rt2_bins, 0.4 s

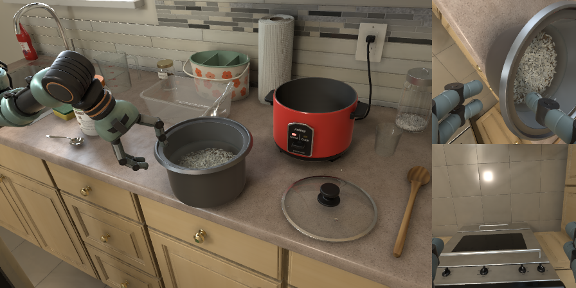R 656 -238 289, 0 0 -100, 0 100 0, 126, tips 0 -75 146, 12 74 147, -12 74 147. L 355 319 155, 25 39 -88, 48 74 47, 46, tips 0 32 145, 12 -31 147, -12 -31 147. Camera 816 -122 580, -45 69 -56, 87 49 -9

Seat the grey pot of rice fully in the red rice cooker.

0 128 128 128 128 128 128 0 128 128 128 128 128 128 128 128 128 133 135 110 128 128 128 185 128 121 126 128 134 127 128 134 127
